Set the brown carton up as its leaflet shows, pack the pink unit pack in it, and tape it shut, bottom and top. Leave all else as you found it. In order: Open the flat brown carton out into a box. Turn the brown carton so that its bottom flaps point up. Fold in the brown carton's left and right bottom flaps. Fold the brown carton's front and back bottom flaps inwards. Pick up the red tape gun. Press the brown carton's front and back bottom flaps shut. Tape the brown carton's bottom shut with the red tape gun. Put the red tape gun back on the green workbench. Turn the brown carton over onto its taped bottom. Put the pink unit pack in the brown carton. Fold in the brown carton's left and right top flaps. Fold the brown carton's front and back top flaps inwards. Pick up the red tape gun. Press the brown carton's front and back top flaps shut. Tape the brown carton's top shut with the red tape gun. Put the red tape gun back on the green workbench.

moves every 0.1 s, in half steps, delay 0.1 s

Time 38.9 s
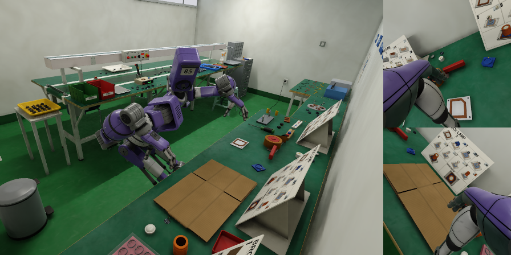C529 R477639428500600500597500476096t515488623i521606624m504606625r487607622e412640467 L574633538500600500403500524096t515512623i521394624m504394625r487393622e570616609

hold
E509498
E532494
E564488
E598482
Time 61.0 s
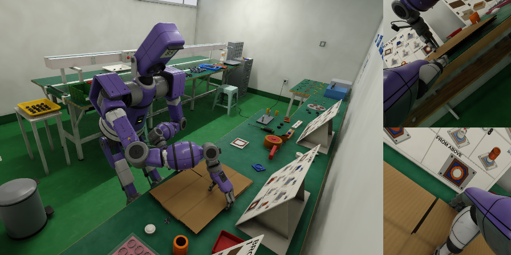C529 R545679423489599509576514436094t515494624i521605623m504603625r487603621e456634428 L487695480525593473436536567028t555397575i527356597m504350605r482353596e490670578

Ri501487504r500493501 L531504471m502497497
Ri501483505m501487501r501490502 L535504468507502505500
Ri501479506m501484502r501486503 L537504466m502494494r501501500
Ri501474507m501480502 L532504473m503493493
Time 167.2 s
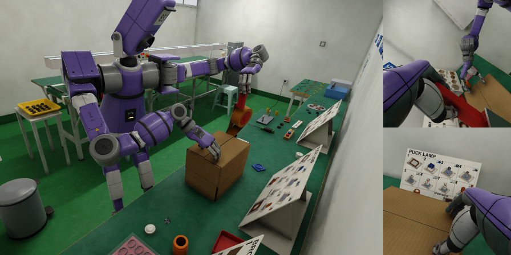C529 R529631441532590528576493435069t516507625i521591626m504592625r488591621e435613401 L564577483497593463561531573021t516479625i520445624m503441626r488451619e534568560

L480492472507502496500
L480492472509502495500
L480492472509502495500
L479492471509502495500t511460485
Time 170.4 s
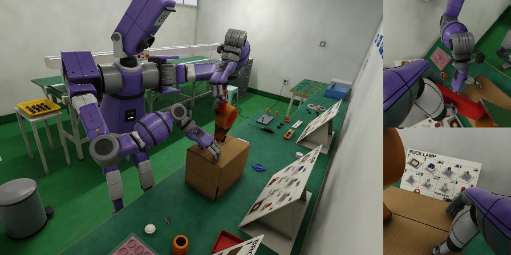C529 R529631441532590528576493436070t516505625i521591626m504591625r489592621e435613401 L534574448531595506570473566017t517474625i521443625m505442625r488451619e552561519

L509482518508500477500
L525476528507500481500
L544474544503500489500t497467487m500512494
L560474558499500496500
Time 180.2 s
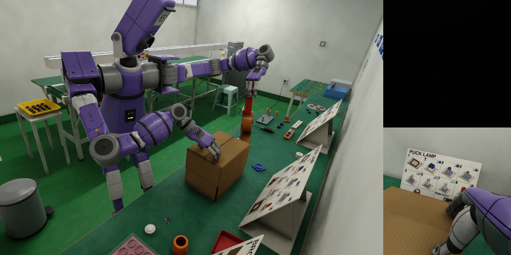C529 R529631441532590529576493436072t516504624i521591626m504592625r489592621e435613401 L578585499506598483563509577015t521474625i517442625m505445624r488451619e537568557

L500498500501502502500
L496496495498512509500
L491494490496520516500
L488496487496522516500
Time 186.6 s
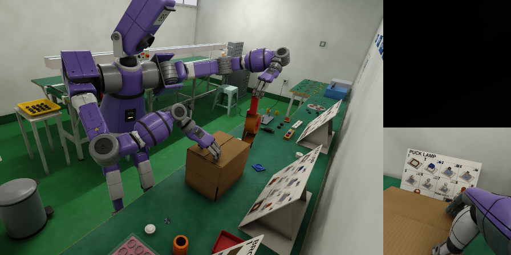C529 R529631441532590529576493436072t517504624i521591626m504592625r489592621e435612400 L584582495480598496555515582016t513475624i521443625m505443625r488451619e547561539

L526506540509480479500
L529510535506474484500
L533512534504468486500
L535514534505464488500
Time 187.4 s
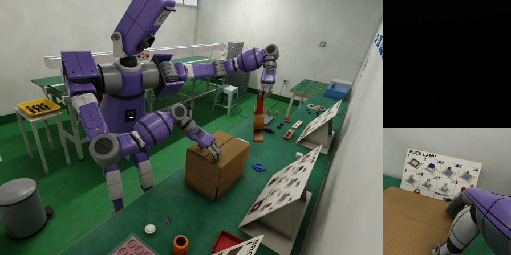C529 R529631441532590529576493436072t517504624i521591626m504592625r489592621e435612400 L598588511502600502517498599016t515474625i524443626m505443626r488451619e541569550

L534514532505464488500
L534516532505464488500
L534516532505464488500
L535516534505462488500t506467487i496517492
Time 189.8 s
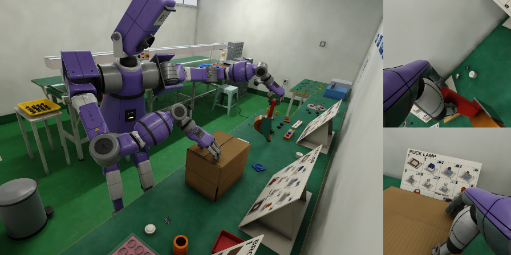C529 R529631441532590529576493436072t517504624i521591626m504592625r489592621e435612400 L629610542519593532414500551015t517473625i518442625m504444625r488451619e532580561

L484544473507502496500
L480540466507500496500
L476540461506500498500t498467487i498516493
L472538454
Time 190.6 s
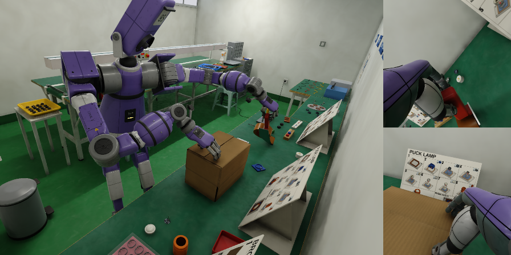C529 R529631441532590529576493436072t517504624i521591626m504592625r489592621e435612400 L619626525523591536415501552016t515474625i522443625m504444625r488451619e528583565

L479552462490500509500e501504498
L480558466489500512500
L483560469487500512500
L484562471486500510500
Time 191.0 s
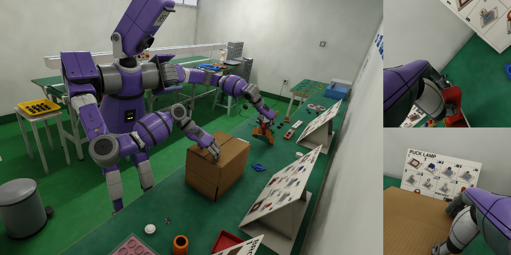C529 R528631441532590529576493436072t517504624i521591626m504592625r489592621e435613400 L614636516518594529414500552016t515474625i523443625m504444625r488451619e528584564

L484562473486500510500
L487560477486500510500e512478492
L488556479486500510500e516472489
L491552482486500510500m501508497e517476487
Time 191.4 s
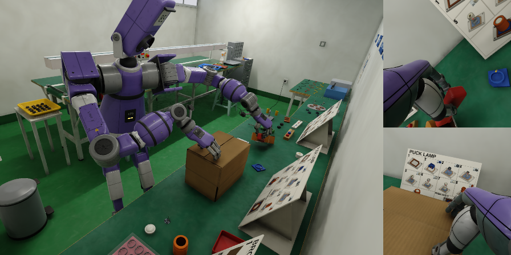C529 R529631441532590529576493436072t517504624i521591626m504592625r489592621e435613400 L610648510512597520414500552016t516474625i523443625m504444624r488452619e530582563

L492550486488500508500i497517493r500498502e517482485
L492548488490500507500r499496503e520482482
L495544489490500509500e519484480
L495544491490500509500e521486478
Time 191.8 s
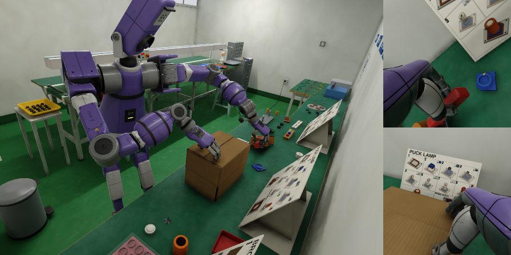C529 R529631441532590529576493436072t517504624i521591626m504592625r489592621e435612400 L607658506509599512415501552016t516475625i520443625m505444625r489455617e534577560

L498540494490498509500i500518492r499492505e519488478
L499538496490498509500e520490476
L499536498490498507500r499490506
L501534498491500507500
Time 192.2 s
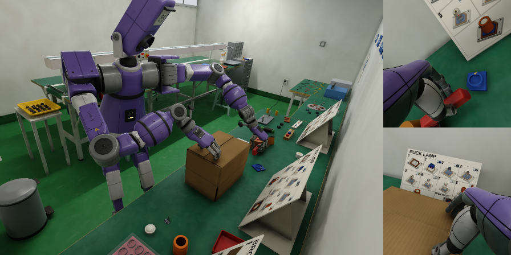C529 R529631441532590529576493436072t517504624i521591626m504592625r489592621e435612400 L606665504504600506415501552016t516475625i522443625m505443625r489456615e538575555

L499536498491500507500t499466486i497517492r498488507
L499534498491498507500
L500522500t501466487m500511494r498488507
hold
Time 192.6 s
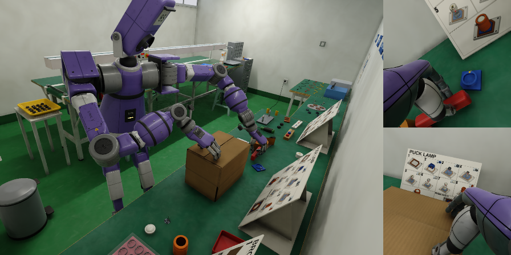C529 R529631441532590529576493436072t517504624i521591626m504592625r489592621e435612400 L605672502501600501415500552016t513474624i519443625m505442626r489454616e541575551

hold
hold
L503506503t501483495i501510496m500507497r499495503
Lt500501500i500501500m500501500r500501500
Li500499500m500499500r500499500
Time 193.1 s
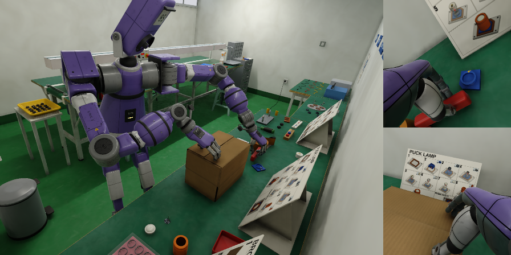C529 R529631441532590529576493436072t517504624i521591626m504592625r489592621e435612400 L605672502501600501415500552017t513474624i519443625m504441626r489454615e541575550

Lt500501500i499498500m500498500r500498501
Lt500501500i499498500m500498500r500496501
Lt500502500i500497500m500497500r500495502
Lt501505500i501491500m500491499r499483505
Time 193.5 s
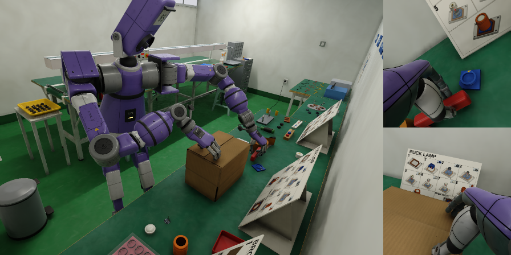C529 R529631441532590529576493436072t517504624i521591626m504592625r489592621e435612400 L605672502500600500414500552022t513477625i518440625m504439627r489454614e541575550

L503502503t501508500i502486500m500488499r499475506
Lt501511500i502483500m500487499r499466507
Lt501511500i501485500m500485500r500462504
Lt501506500i501491500r500477501
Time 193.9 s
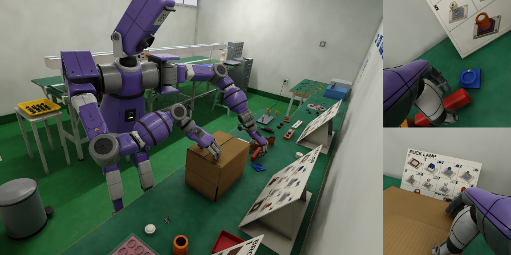C529 R529631441532590529576493436072t517504624i521591626m504592625r489592621e435612400 L605672503500600500414500552047t514486625i520423626m504425626r488425621e541575550

Lm500494500r500496500
Lr499506501
hold
Lt500499500
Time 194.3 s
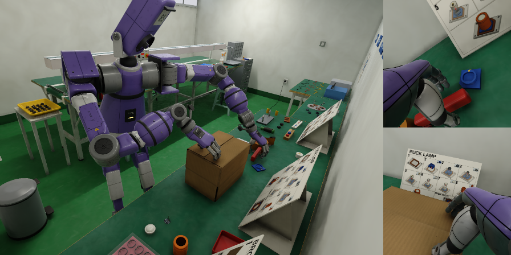C529 R529631441532590529576493436072t517503624i521591626m504592625r489592621e435612400 L605672503500600500414500552058t515490625i521417626m504417626r488415622e541575550

Lr500501500
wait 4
L502502499
hold
hold
hold
L505466505t500502500i500497500m500498500r500498500
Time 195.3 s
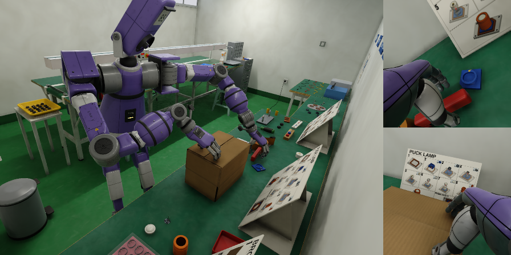C529 R529631441532590529576493436073t517503624i521591626m504592625r489592621e435612400 L606673503500600500414500552058t515490625i521417626m504416626r487416622e541575550

L509430510e471492546
Re495500504 L510410514i500498500e466488547
L510418514
L507450509
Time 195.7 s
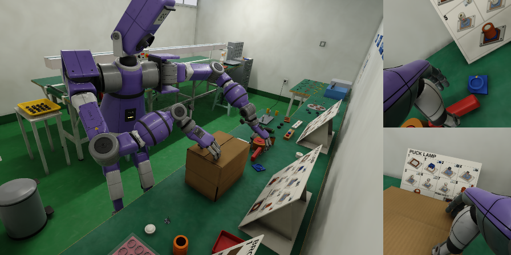C529 R529631441532590528576493436072t516504624i521591626m504592625r489592621e435611401 L607660504501600500414501551062t515491625i521415626m504415626r487414622e536573557

hold
hold
L502502499
L502506499500502500500
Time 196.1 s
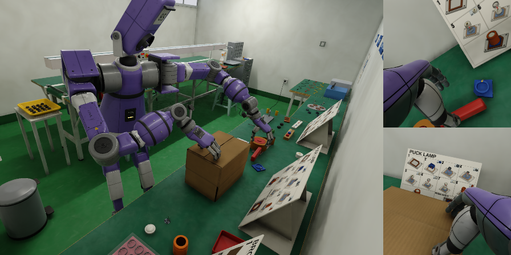C529 R529631441532590529576493436072t517504624i521591626m504592625r489592621e435612400 L608654506500600500414500552062t515491625i521415626m504415626r487414622e534573559

L505532503500506500500
L507562504500508500500
L510568506500508500500
L507560504500506500500
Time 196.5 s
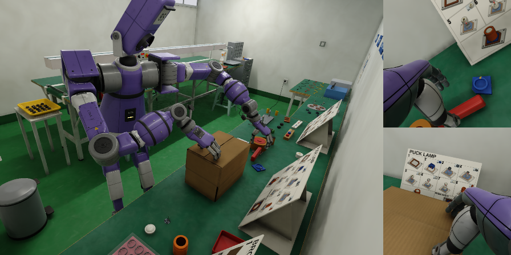C529 R529631441532590529576493436072t517504624i521591626m504592625r489592621e435612400 L608660506500600500416500555062t515491625i521415626m504415626r487414622e537573556

L505548503
L502542501
L502540501
L502536501
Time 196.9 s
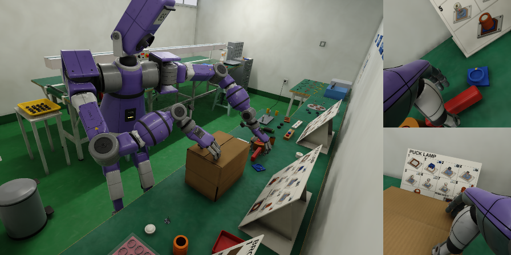C529 R529631441532590529576493436072t517504624i521591626m504592625r489592621e435612400 L609671507500600500418500557062t515491625i521415626m504415626r487414622e542574549

L502522499
L502510499
hold
hold
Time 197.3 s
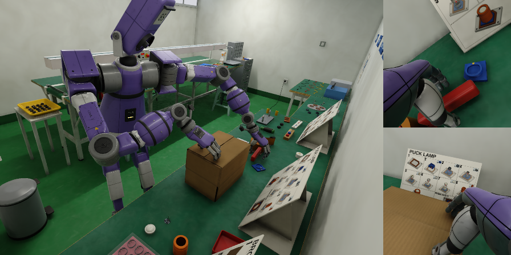C529 R529631441532590529576493436072t517504624i521591626m504592625r489592621e435612400 L609676507500600500418500557062t515491625i521415626m504415626r487414622e544576545

Lt500498500i500502500m500503500r500503500
Lt500496500i500505500m500505500r500505500
Lm500505500r500505500
Lt500496500i500505500m500506500r500505500
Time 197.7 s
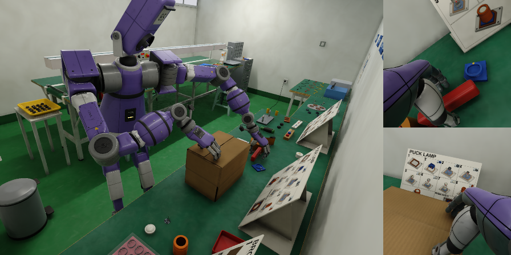C529 R529631441532590529576493436072t517504624i521591626m504592625r489592621e435612400 L609676507500600500418500557056t515489625i521418626m504418626r487418622e544576545

Lt500496500i500505500m500506500r500505500
Li500505500m500506500r500505500
Lt500496500i500505500m500506500r500505500
Lt500496500i500506500m500506500r500505500
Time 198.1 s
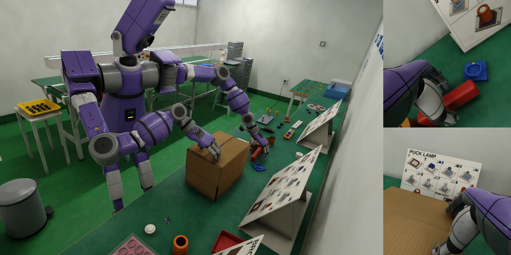C529 R529631441532590529576493436072t517504624i521591626m504592625r489592621e435612400 L609676507500600500418500557045t515485625i521424626m504426626r487424622e544576545

Lt500496500i500506500m500506500r500505500
Lt500495500i500506500m500506500r500505500
Lt500495500i500506500m500506500r500505500
Lt500494500i500506500m500506500r500505500
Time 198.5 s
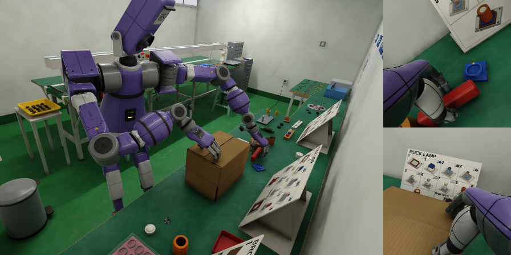C529 R529631441532590529576493436072t517504624i521591626m504592625r489592621e435612400 L609676507500600500418500557032t515480625i521431626m504433626r487431622e544576545

Lt500494500i500506500m500506500r500506500
Lt500499500i500506500m500506500r500506500
Li500506500m500506500r500506500
Li500506499m500506499r500506500
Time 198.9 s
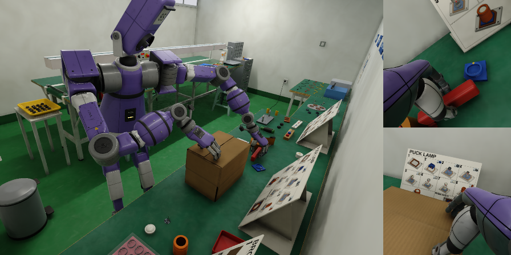C529 R529631441532590529576493436072t517504624i521591626m504592625r489592621e435612400 L609676507500600500418500557022t515477625i521439626m504441626r487438622e544576545

Li500506499m500502499r500506500
Li500506500r500506500
Lt501484497i500505498m500504498r500506500
Lt502472492i499511495m501508497r501504498
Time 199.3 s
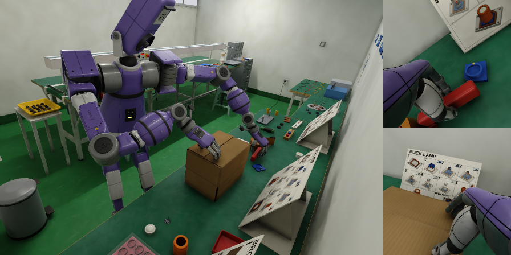C529 R529631441532590529576493436072t517504624i521591626m504592625r489592621e435612400 L610676507500600500418500557019t515478625i521444626m504443625r487444622e544576545

Lt503463486i499516492m501510496r501507497
hold
Lt503464486i499518492m500512495r501507497
hold
hold
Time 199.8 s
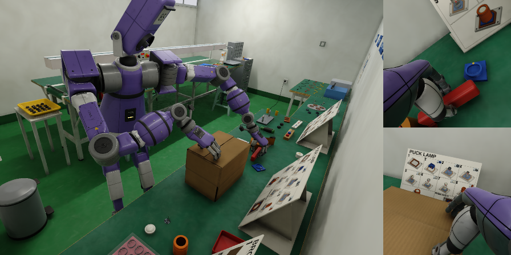C529 R529631441532590529576493436072t517504624i521591626m504592625r489592621e435612400 L609676507500600500418500557016t515475625i523444625m504444626r487444622e544576545

L502488501502502499500
L503476503504502499500
L504468505507500496500
L505468505507498494500
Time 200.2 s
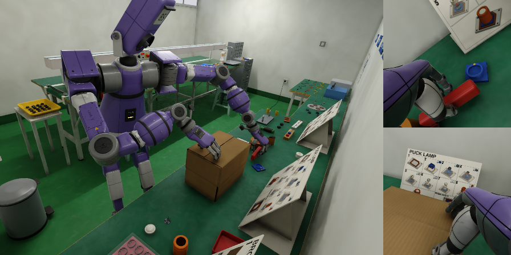C529 R529631441532590529576493436072t517503624i521591626m504592625r489592621e435612400 L610673507501600501418500558016t516476625i525445625m503445626r487445622e543575547

L508460506509498493500
L510446512512500492500
L513432517516500489500
L517426522518500489500
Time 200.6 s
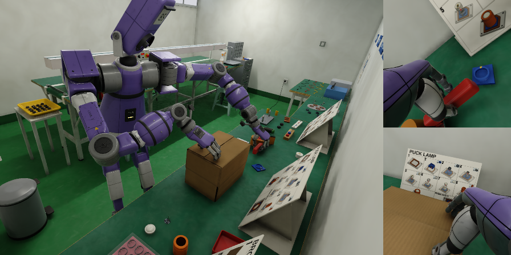C529 R529631441532590529576493436073t517503624i521591626m504592625r489592621e435612400 L611665509506600507418501557016t517476625i525446625m503445626r488445622e539573553

L520428526518500489500
L523432529518500489500
L523436531518500489500i494518492
L526440534518500491500i494518491r500501500
